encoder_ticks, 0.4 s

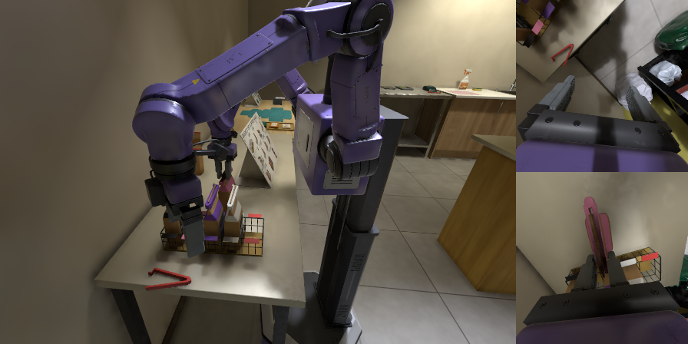R joints 147 -1 38 111 -13 -53 -8, 408 -26 1007, 0 0 -100, -97 25 0, 24. L joints 170 11 -21 104 14 -73 32, 440 420 1137, 0 0 -100, -51 86 0, 94. Torso joints 786. Base. Camera 330 764 1440, -5 -88 -47, -100 5 2
3724,2041,2483,3311,1896,1445,1958,24,3977,2171,1806,3231,2204,1212,2408,94,786,0,0,2048

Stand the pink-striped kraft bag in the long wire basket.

3753,2082,2463,3359,1884,1451,1941,24,3976,2173,1806,3229,2204,1212,2407,94,786,0,0,2048
